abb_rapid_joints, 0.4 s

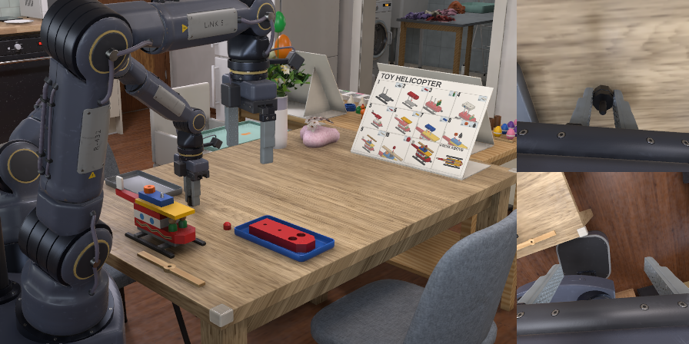R joints -24 5 -6 90 -19 91 19, 385 -203 357, 0 0 -100, 0 -100 0, 110. L joints 14 49 -15 72 -9 52 -12, 547 408 28, 0 0 -100, 10 -99 0, 26. Torso joints 464. Base. Camera -161 -1186 693, 47 82 -32, 87 -50 0
T_ROB_R: MoveAbsJ [-24.0,5.3,-5.6,90.3,-18.5,91.0,19.1], vmax, fine, tool0;
T_ROB_R: g_MoveTo 110.0;
T_ROB_L: MoveAbsJ [13.7,49.2,-14.6,71.8,-9.2,52.2,-11.6], vmax, fine, tool0;
T_ROB_L: g_MoveTo 25.6;
Set_torso [464.4];
Set_base [0.0,0.0,0.0];

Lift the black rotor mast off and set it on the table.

T_ROB_L: MoveAbsJ [14.0,49.7,-14.6,71.7,-9.2,51.8,-11.7], vmax, fine, tool0;
T_ROB_L: g_MoveTo 15.3;
Set_base [0.0,-0.1,0.0];
